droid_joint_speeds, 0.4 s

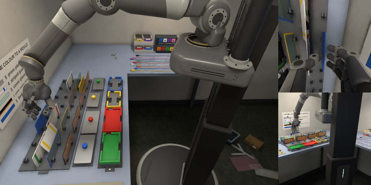R joints -29 76 -8 60 2 41 -16, 730 305 85, 16 7 -99, 91 38 17, 12, tips 0 -18 176, 30 17 178, 0 18 178, -30 18 178. Torso joints 990. Base. Camera 82 784 712, 24 -77 -59, -95 -32 4

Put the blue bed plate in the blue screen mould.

[0.00, 0.04, 0.00, -0.03, 0.00, -0.01, 0.00, 1.00, 0.000, 0.015, 0.000, 0.000, -0.014, 0.000, 0.000, -0.011, 0.000, 0.000, -0.011, 0.000, 0.000, 0.000, 0.000, 0.000]
